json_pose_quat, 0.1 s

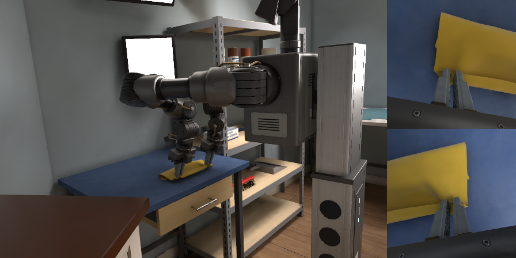R 460 -50 815, 34 -4 -94, -10 -99 0, 7. L 479 135 815, 34 -3 -94, -10 -99 0, 7. Base. Camera -339 987 1234, 63 -75 -19, -77 -63 -6
{"right": {"position": [0.460, -0.050, 0.815], "rotation": [0.011, 0.984, -0.050, 0.172], "gripper": 0.007}, "left": {"position": [0.479, 0.135, 0.815], "rotation": [0.008, 0.984, -0.051, 0.173], "gripper": 0.007}, "base": [0.000, 0.000, 0.000]}

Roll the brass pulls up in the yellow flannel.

{"right": {"position": [0.455, -0.051, 0.801], "rotation": [0.009, 0.984, -0.050, 0.173], "gripper": 0.022}, "left": {"position": [0.475, 0.137, 0.801], "rotation": [0.007, 0.984, -0.051, 0.173], "gripper": 0.012}}
